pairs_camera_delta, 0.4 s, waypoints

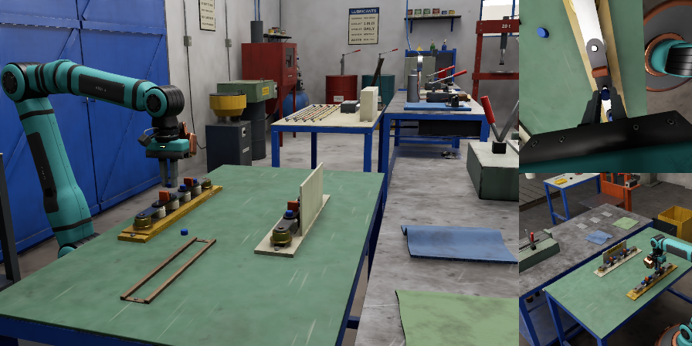R -249 27 1324, 2 97 24, -95 -5 30, 17. Base. Camera 429, -2 -97 -24

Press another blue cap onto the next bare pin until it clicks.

position x=+2 y=+13 z=+3 grip=-8 | base forward=+0 left=+0 turn_left=+0.0
